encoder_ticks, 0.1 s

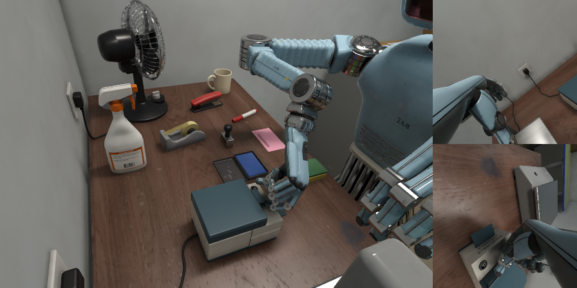R joints 93 47 -67 119 62 -71 -20, 535 44 109, 64 -39 -66, 1 86 -51, 13, tips 17 63 127, 16 115 127, 7 70 81, -9 63 72, -21 61 63. L joints 65 86 1 116 79 -98 41, 531 293 353, 0 0 -100, -100 0 0, 108, tips 16 -23 126, 25 -155 127, 6 -155 127, -11 -156 122, -28 -156 103. Torso joints 229. Camera 815 378 572, -32 -72 -62, -93 37 5
3108,2585,1281,3405,2751,1240,1820,13,17,63,127,16,115,127,7,70,81,-9,63,72,-21,61,63,2784,3023,2063,3367,2948,928,2511,108,16,-23,126,25,-155,127,6,-155,127,-11,-156,122,-28,-156,103,229

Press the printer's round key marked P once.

3124,2619,1283,3445,2786,1203,1810,12,16,64,127,16,115,127,7,69,82,-10,64,72,-20,61,62,2785,3023,2063,3368,2948,928,2511,108,16,-23,126,25,-155,127,6,-155,127,-11,-156,122,-28,-156,103,229
